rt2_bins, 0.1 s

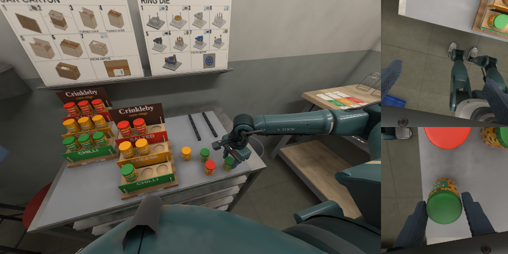R 359 -267 68, 0 0 -100, 97 23 0, 46. L 296 294 394, 0 0 -100, 0 -100 0, 110. Base. Head -15 43. Camera 109 -22 554, 71 -19 -68, -26 -96 0

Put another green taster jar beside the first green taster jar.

0 128 128 128 128 128 128 165 128 128 128 128 128 128 0 128 128 128 128 128
